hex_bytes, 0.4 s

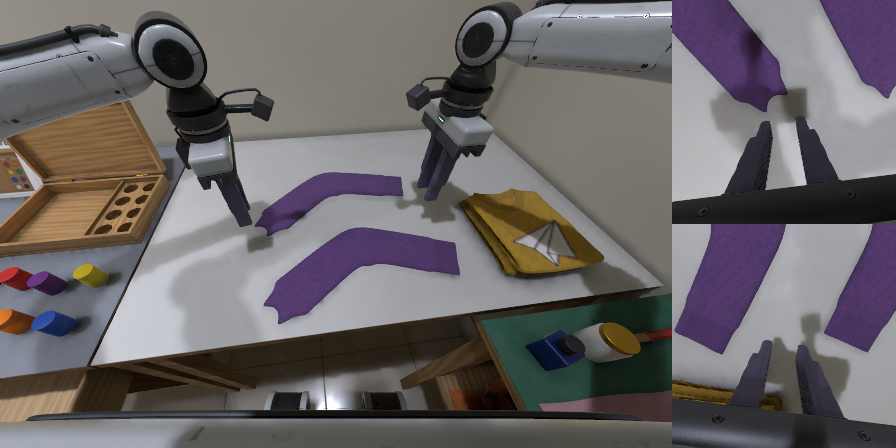R 197 329 376, 0 100 -1, -16 1 99, 30. L -182 329 305, -1 100 0, 33 0 -94, 30. Base. Head 0 50. Camera 1168, 0 77 64, 100 0 0

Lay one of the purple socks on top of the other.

96CB469278007F55C5C35AA475992C7F2807798C46800800800800800
